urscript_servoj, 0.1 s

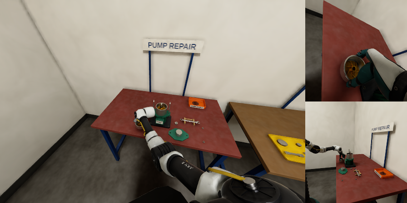R joints 39 -4 54 7 -57 -18, 644 -158 44, -1 0 -100, 95 30 -1, 88, tips 15 -5 124, 25 97 125, 6 98 125, -10 41 57, -22 41 51. Torso joints 438. Base. Camera 76 -36 733, 72 -30 -62, -38 -92 0
servoj([0.6764, -0.0758, 0.9348, 0.1260, -0.9922, -0.3154])
rq_move(21)
set_thumb([0.015, -0.005, 0.124])
set_index([0.025, 0.097, 0.125])
set_middle([0.006, 0.098, 0.125])
set_ring([-0.010, 0.041, 0.057])
set_little([-0.022, 0.041, 0.051])
set_torso([0.438])
set_base([0.000, 0.000, 0.0000])

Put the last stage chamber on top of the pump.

servoj([0.6497, -0.0648, 1.1269, 0.1062, -1.1528, -0.2625])
rq_move(60)
set_thumb([0.016, 0.046, 0.121])
set_index([0.022, 0.068, 0.125])
set_middle([0.006, 0.071, 0.122])
set_little([-0.021, 0.041, 0.052])
set_base([0.000, 0.000, -0.0001])
